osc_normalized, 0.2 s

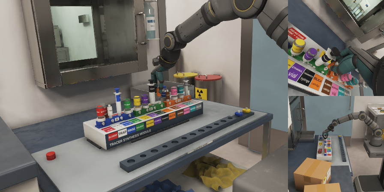R 654 -58 923, 0 0 -100, 98 -18 0, 8, tips 12 29 105, 20 48 106, 6 50 105. Base. Camera -69 567 1145, 77 -59 -25, -62 -78 -7

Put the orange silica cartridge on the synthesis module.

[0.000, 0.001, -0.018, 0.000, 0.000, 0.000, 1.00, 0.000, 0.000, 0.000, 0.000, 0.000, 0.000, 0.000, 0.000, 0.000, 0.000, 0.000, 0.000]
